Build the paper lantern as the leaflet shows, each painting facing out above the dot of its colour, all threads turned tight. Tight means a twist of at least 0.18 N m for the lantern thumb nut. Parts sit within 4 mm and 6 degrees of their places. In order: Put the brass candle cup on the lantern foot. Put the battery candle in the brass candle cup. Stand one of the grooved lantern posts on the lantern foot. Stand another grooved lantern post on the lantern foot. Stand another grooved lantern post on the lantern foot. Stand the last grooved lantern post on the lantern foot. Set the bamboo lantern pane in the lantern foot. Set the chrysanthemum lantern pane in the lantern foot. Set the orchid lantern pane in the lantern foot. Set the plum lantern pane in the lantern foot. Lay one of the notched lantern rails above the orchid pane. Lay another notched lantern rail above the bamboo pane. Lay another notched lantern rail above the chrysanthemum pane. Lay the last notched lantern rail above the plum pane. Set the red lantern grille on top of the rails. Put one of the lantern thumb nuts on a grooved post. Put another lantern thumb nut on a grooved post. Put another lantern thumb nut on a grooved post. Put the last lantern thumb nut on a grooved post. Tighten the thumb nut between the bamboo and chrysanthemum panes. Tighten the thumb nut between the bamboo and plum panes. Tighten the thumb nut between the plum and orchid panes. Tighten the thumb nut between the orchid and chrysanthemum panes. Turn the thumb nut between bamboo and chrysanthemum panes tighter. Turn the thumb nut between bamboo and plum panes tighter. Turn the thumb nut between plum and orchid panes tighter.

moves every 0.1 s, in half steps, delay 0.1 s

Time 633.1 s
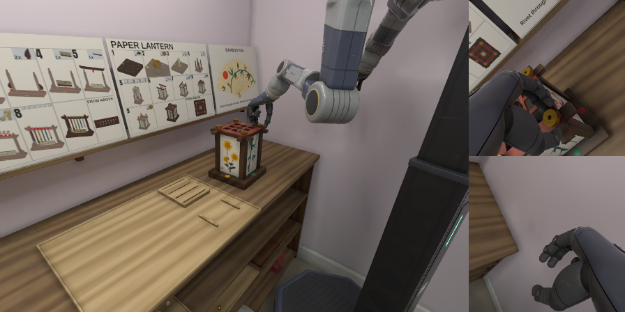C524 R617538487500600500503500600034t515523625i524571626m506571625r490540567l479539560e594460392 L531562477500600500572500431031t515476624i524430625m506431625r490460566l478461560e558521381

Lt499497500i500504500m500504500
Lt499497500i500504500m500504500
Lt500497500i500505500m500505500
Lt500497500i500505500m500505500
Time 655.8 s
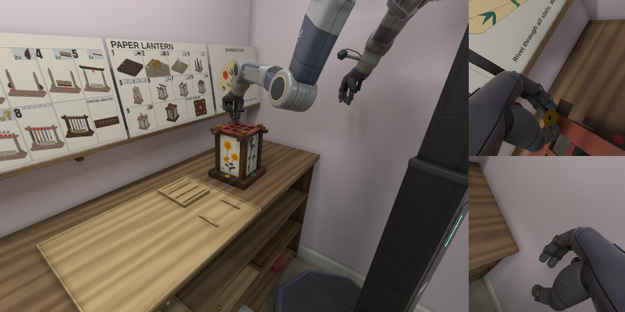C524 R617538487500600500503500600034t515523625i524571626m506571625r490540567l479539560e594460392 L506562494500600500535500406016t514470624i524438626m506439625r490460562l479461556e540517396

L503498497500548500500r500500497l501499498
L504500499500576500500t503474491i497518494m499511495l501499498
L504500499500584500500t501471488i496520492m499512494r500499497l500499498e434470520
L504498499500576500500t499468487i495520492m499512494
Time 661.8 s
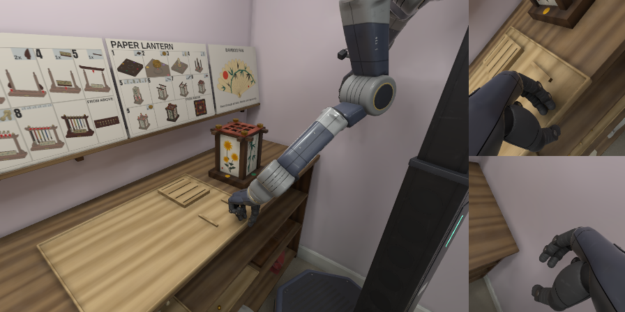C524 R617538487500600500503500600034t515523625i524571626m506571625r490540567l479539560e594461392 L515614393500600500558500418021t515472625i523435625m506435625r490460566l478461559e584517392

Lm500499500
L499498501
L496498504
L490498507
L485500511
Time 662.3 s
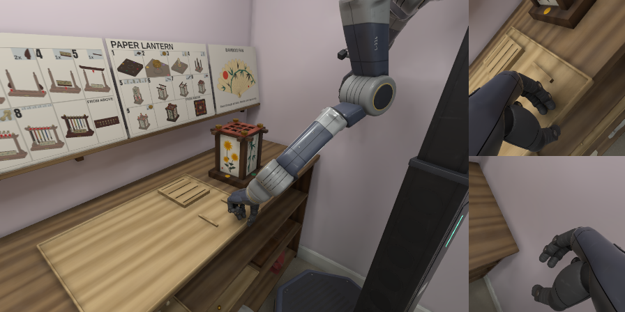C524 R617538487500600500503500600034t515523625i524571626m506571625r490540567l479539560e594461392 L515614394500600500558500418022t515472625i523435625m506434625r490460566l478461559e584517392

L480500513
L474498519
L466498523500500500500t498493499
L464500522t497492498
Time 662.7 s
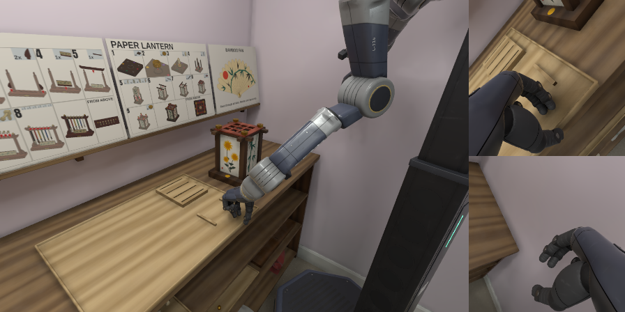C524 R618538486500600500503500600034t515523625i524571626m506571625r490540567l479539560e594460392 L510614397500600500558500418027t517477625i523435625m506434625r490460566l478461559e581518391

L464500522t497492498
L465498521t496492498
L468498518t496492498
L472498517t496491498
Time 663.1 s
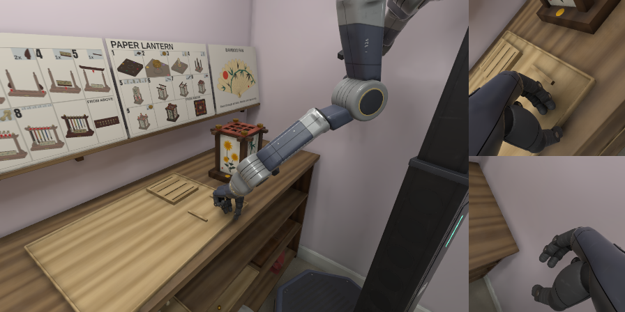C524 R617538487500600500503500600034t515523625i524571626m506571625r490540567l479539560e594461392 L502614402500600500558500418024t516474625i523435625m506434625r490460566l478461559e576519388

L478498512t496492498m500501500
L485498508
L493498504t497493498
hold
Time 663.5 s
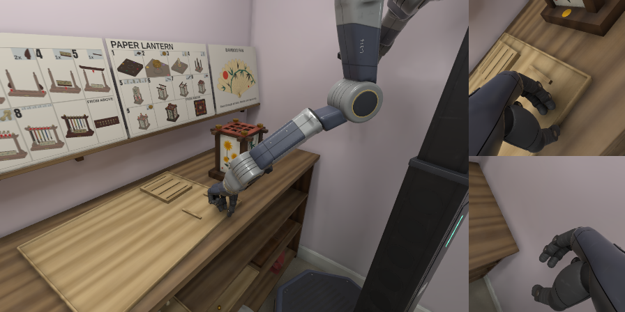C524 R617538487500600500503500600034t515523625i524571626m506571625r490540567l479539560e594461392 L499614404500600500558500418022t515472624i523435625m506435625r490460566l478461559e574520387

hold
Lt498494499
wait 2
L499496499t498497499i500497500m500497500e502500493
L500490497t498507499i500489500m500489500
L503472497t498519499i500481500m500481500
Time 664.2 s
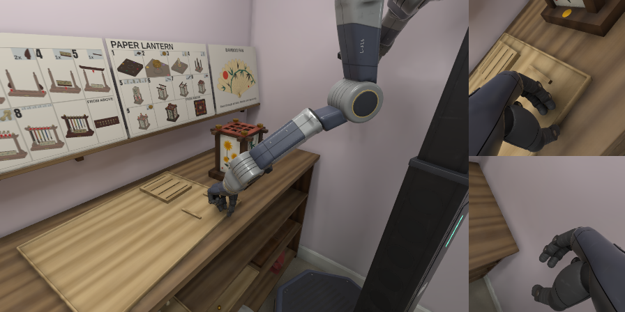C524 R617538487500600500503500600034t515523625i524571626m506571625r490540567l479539560e594461392 L499614404500600500558500418021t514471624i523435625m506434625r490460566l478461559e574520387

L506456497t500530499i500476500m500478500
L515438492t502525501i500476500m500476500
L525426486t502517501i500485500m500484500
L533424480
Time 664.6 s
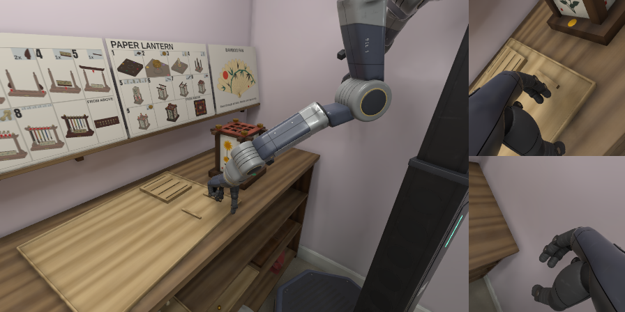C524 R617538487500600500503500600034t515523625i524571626m506571625r490540567l479539560e594460392 L501603403500600500558500418081t514501624i524404626m506405626r490460566l478461559e583517387

L538428476t501503500
L538432476
L535438476
L531450480
